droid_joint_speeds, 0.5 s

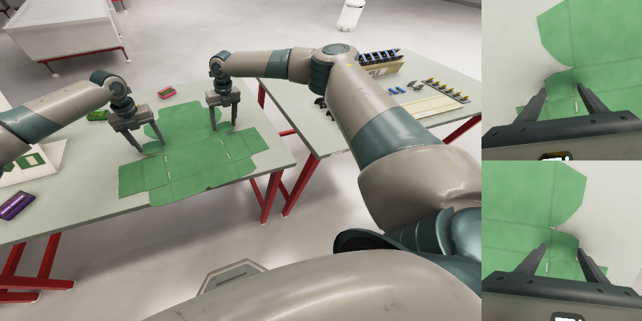R joints 90 24 -101 72 96 -77 43, 728 -144 28, 0 6 -100, 8 -100 -6, 81. L joints 82 30 -85 80 84 -87 55, 702 167 29, 1 -7 -100, 9 -99 7, 81. Torso joints 654. Base. Camera 128 -24 552, 58 -19 -79, -32 -95 0

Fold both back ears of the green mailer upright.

[-0.04, 0.00, 0.00, -0.02, -0.02, 0.02, -0.02, 0.37, -0.04, 0.01, 0.00, -0.01, -0.02, 0.03, -0.02, 0.38, 0.000, 0.000, 0.000, 0.000]
